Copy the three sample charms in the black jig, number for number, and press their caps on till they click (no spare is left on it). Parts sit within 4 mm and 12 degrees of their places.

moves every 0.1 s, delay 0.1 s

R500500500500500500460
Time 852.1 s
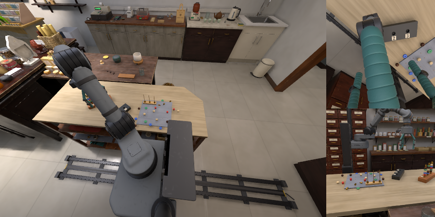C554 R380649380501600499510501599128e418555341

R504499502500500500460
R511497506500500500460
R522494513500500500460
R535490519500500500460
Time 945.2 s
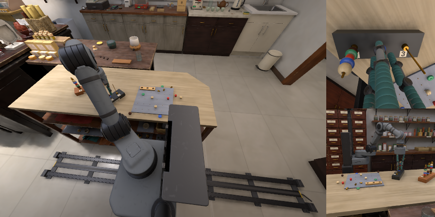C554 R398646388500600500493500600030e426551341

R501469500
R502459500500500500512
R507460500500501500500
R515469501500502500500
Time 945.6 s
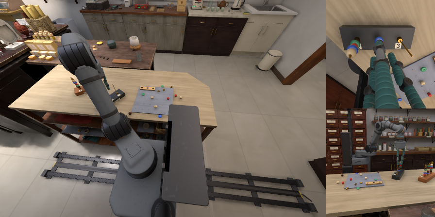C554 R398631389500600500493500600034e428549339

R529487502500504500500e514494494
R542504503499505500500e519493494
R548513503499506500500
R551515504500507499500
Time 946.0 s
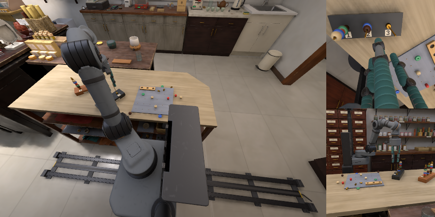C554 R413627389499600500499500600042e435546336

R551516504500506499500
R551516503500506499500
R551516503500507499500
R550516504500507500500
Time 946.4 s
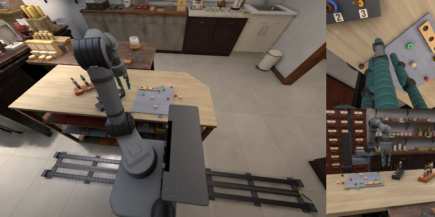C554 R435635391500600500509500600042e445544335

R551516504500506499500
R551516503500506499500
R551516503500506499500
R550516503500506500500
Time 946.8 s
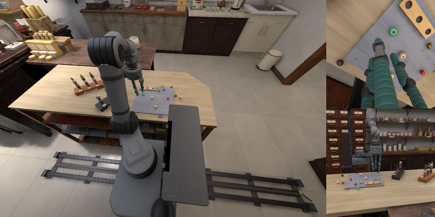C554 R457642392500600500519500598042e455544338

R545517503500506500500
R539516502500505499500
R525512501500503499500
R512508501500502499500
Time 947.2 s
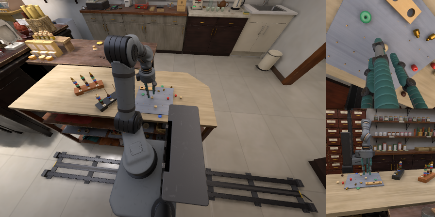C554 R476649393499600500526500596042e464545343

hold
R501501500
hold
hold
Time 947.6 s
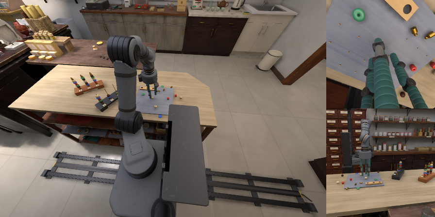C554 R478651393500600500527500596042e466546344

R499503500500500500489
R499507500
R500511500
R500514500
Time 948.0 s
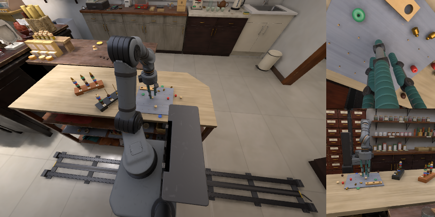C554 R477653393500600500527500596032e466546345

R500514500
R500511500
R500507500
R500504499
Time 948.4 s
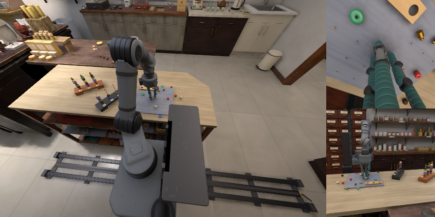C554 R477658393500600500527500596031e467548348

hold
hold
R500500500500500500479
hold
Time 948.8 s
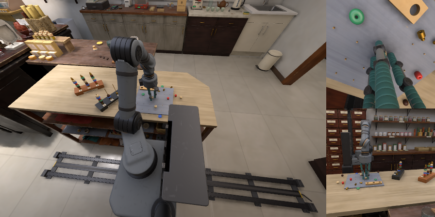C554 R477659393500600500527500596031e467548348

hold
hold
hold
hold
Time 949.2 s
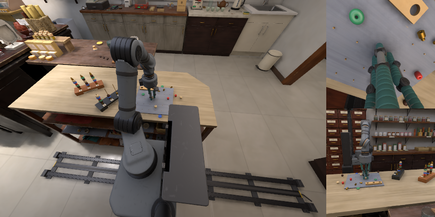C554 R477659393500600500527500596020e467548348

R500499500
R500495500
R499489500
R491481500
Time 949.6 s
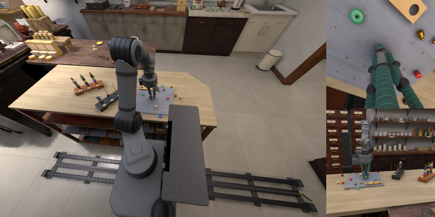C554 R477657393500600500527500596020e466548347

R480475499
R466474498
R456477497
R451479497
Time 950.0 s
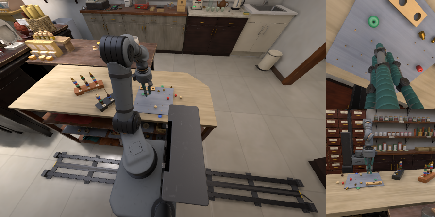C554 R467647393500600500527499596020e461545342

R450480496
R450480497
R450480497500500501500
R450480497
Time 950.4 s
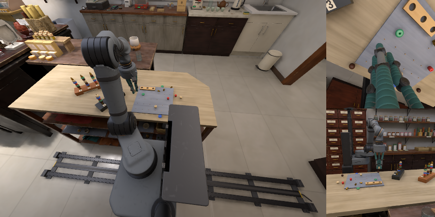C554 R445637391501600500528500596020e451544336

R450480497
R450481497
R450481497
R450480497
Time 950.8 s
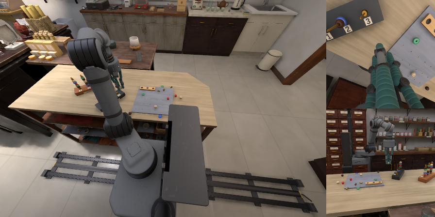C554 R423629390501600500528500596020e441544334

R451481496
R456485497
R463489498
R477496499
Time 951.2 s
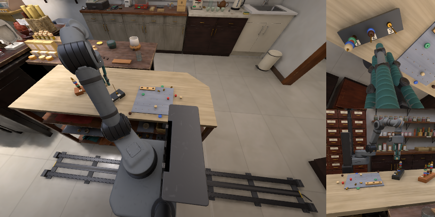C554 R403621389501600500528500596020e431547336

R490501500
R497501501
R500500501500500501500
hold
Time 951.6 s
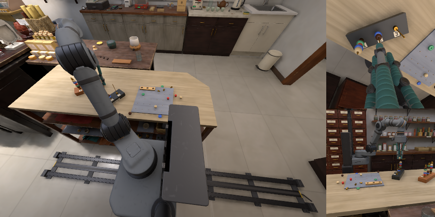C554 R398620388500600500528500596020e427549337

hold
R500503500
R500507500
R500511500
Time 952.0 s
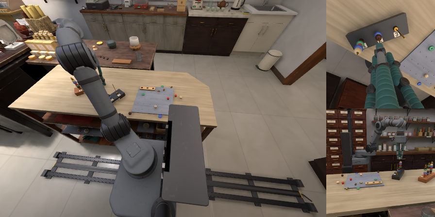C554 R398621388500600500528500596020e427549337

R500515501
R501517501
R500518500
R500523500
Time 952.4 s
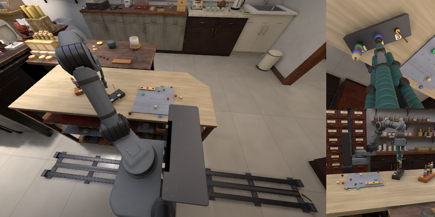C554 R398628389500600500528500596020e427549337

R500527500
R500525500
R500521500
R500514500
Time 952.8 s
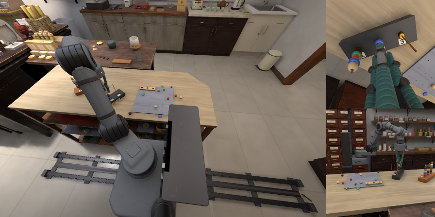C554 R398639389500600500528500596020e426550338

R500507500500500500510
R500502500
R500501500
hold
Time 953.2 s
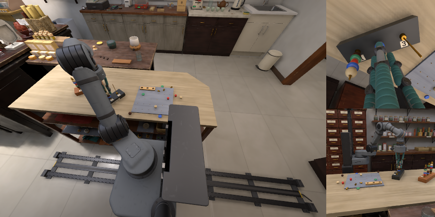C554 R398642389500600500528500596029e425551339

hold
hold
R500492500
R500483500
R501469499
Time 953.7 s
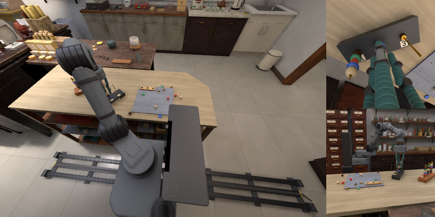C554 R398641389500600500528500596030e425551339

R504460498500500500512
R514464497500501500500
R526474494500503500500
R538490491499505500500
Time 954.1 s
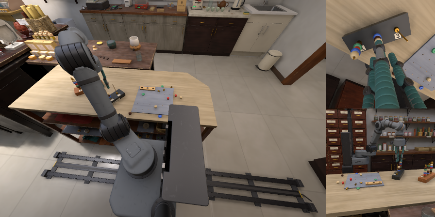C554 R401626388500600501528499596038e429548336

R547503489499506499500
R550509489499506499500
R551510489499506499500
R552510488499506499500
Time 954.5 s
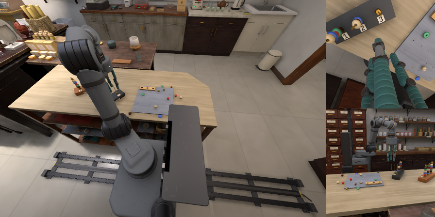C554 R419625384500600501536500593042e439542328

R552510488500506499500
R551511488500506499500
R551511488499506499500
R551510488499506499500
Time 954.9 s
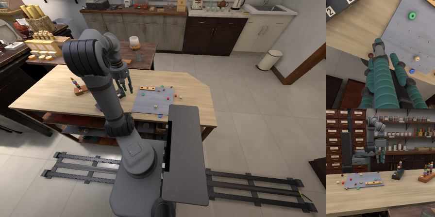C554 R442630378499600501544499590042e449540321

R551511488499506499500
R551512488499506499500
R551512488500506499500
R551512488500506499500
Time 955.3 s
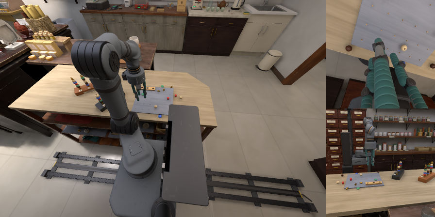C554 R464635373499600500552500585042e457539319

R551512488499506499500
R551513488499506499500
R551513488500506499500
R551513488500506499500
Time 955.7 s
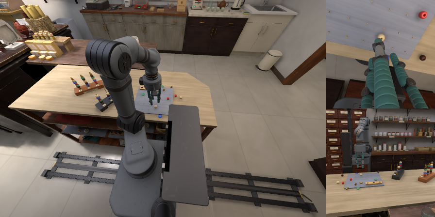C554 R487641367499600500560500580042e465539320

R550512488500506499500
R550513488499506499500
R550513488499506499500
R546513489500505499500
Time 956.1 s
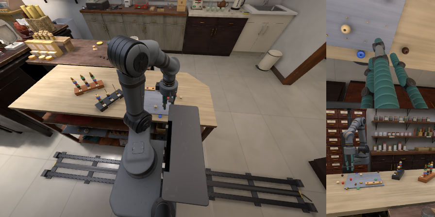C554 R509646362499600500567501575042e478540325

R538512491500504499500
R525510494500503499500
R512507497
R504504499
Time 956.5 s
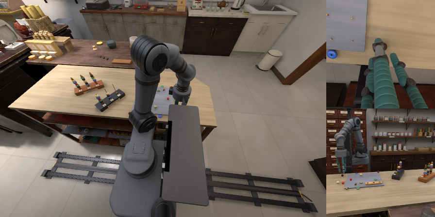C554 R525652358499600500571501570042e490541328

R500501500
hold
hold
R500503501500500500489
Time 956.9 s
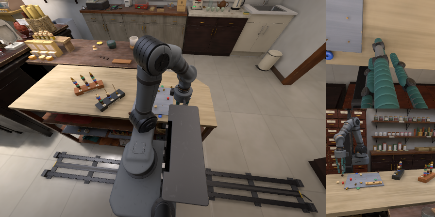C554 R526653358500600500571500570042e491542329

R500506501
R500511501
R500514501
R500513501
